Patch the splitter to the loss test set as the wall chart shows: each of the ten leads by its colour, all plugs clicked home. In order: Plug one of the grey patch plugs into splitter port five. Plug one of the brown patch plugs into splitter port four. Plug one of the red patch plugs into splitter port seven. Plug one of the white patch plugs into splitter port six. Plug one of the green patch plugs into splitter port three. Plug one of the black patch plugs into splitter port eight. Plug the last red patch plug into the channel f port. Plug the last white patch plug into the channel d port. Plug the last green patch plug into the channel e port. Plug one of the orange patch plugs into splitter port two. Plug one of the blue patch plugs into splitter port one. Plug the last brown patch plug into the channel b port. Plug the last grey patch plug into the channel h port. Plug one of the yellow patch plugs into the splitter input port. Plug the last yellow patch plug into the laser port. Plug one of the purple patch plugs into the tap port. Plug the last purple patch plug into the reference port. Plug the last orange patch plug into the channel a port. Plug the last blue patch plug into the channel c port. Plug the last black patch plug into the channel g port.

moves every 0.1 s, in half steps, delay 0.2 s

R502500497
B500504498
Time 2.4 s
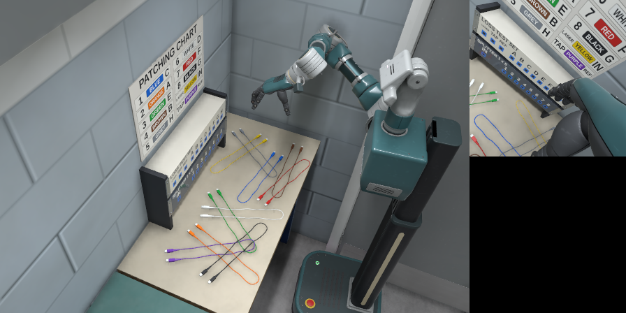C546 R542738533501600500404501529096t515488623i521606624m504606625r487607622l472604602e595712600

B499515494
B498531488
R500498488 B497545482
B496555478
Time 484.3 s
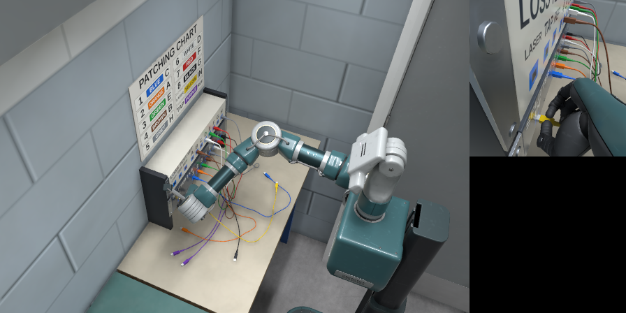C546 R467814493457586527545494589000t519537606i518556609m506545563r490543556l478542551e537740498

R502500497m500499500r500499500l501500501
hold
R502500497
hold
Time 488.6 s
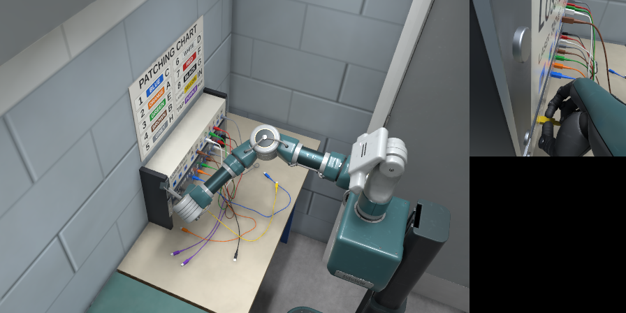C546 R465814494459586530550494586000t516537606i519557609m506545562r490543555l478542551e536741496

R501498498510502495500t500501500i501500500r500501500
R501498498513500494500t500499500i500501500
R501498498511500493500t500498500i500502500
R499498497509500494500t500497500i500502499
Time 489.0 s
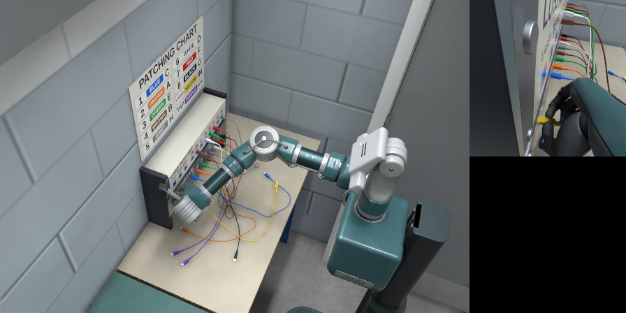C546 R465814494461586534551489586000t516536606i518557610m506545562r490543556l478542551e535742493

R502498497507500497500t500496501i500503499
R509488494505500499500t501497500i500505499m500500502r500499501l500499501
R517474487t501499500i499503499m500499506r500497505l501498504
R535462481500504500500t501500500m500498507r500498504l500499503
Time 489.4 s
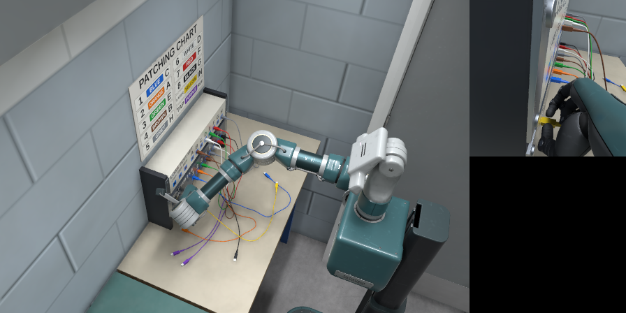C546 R466813494464585539550482585005t516533606i518560609m506545562r490544556l478542551e534742491

R560460478496508502500t501500500m500499507r500498506l500498505
R580466476495516504500i500499500m500500506r500499504l500500503
R594476475494520506500m500500502r500499505l500500503e517472529
R601488479494526506500m500500502r500500502l500500502e518456520
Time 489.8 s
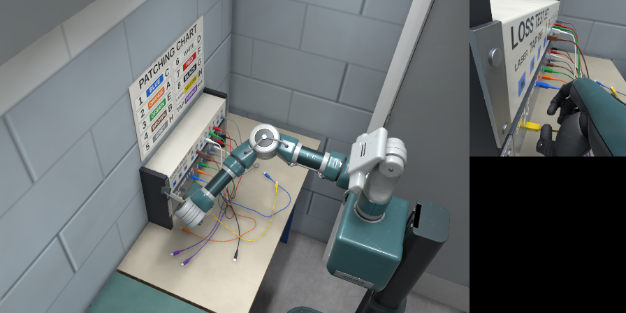C546 R473807491465585539552483584006t517532606i518563608m506543570r490541561l478540555e536737495

R605494489494530506500m500500502r500500502e519454519
R605500500495534504500l501499502e521474527
R603506515496538502500e524478531
R599514530499542502500e524474526
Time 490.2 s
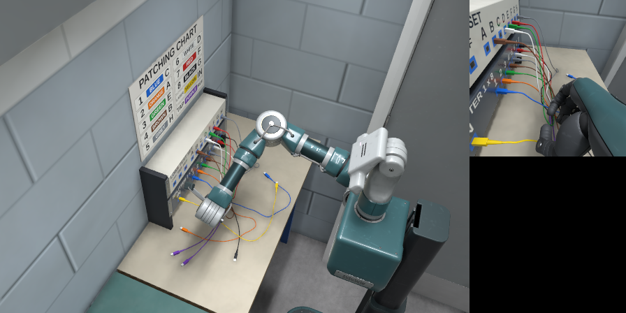C546 R496803487468585542569490572006t517532606i518562608m506543574r491540565l478540558e541728502

R597518537500544500500e524480526
R593520543500546500500e530494539
R591522546500548500500
R589524549500546500500
